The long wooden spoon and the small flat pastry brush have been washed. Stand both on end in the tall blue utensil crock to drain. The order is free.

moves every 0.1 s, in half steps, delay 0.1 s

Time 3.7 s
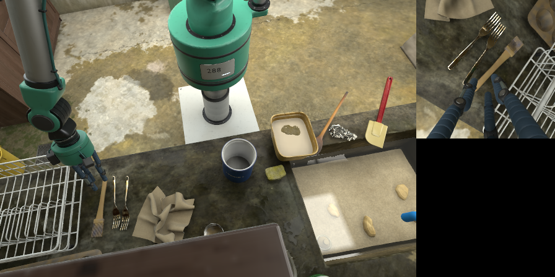C563 R386687306502593464505464407036e432513388

R501526488
R500534486
R500532486
R501526490
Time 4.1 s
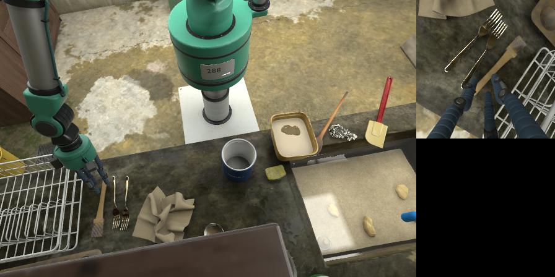C563 R386694303502593464505464407036e430518384

R501522492
R499510494
R500506496500500500464
R500504500
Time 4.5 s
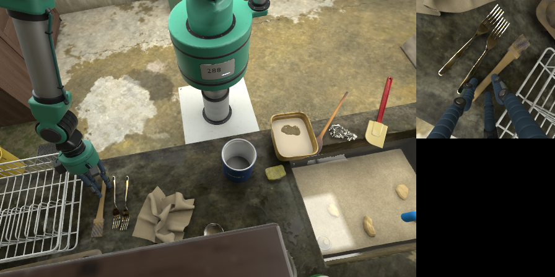C563 R386697302502593464505464407036e430521382

R500502500
R500502500
hold
hold
